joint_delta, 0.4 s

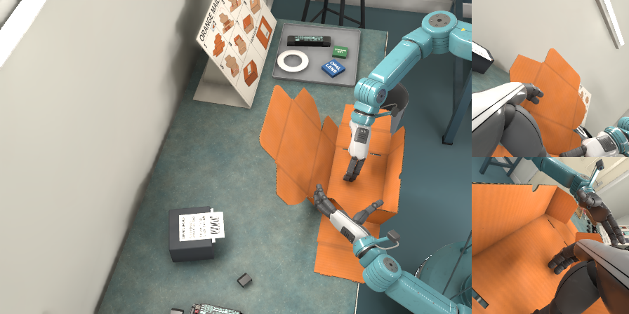R joints 92 36 -92 96 96 -46 -41, 531 -63 817, 17 2 -99, -1 100 2, 77, tips 14 0 124, 21 93 125, 4 92 125. L joints 22 24 -9 108 92 -44 26, 529 100 918, -2 -100 -7, -100 3 -9, 96, tips 15 31 112, 21 -126 111, 4 -123 114. Torso joints 204. Base. Camera 577 889 2114, 18 -57 -80, -97 -23 -5

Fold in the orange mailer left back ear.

R479504503488513512471498t501502500i501500500m500500500 L511508477506456505581500t500504495i500498497m500494496 B500500500
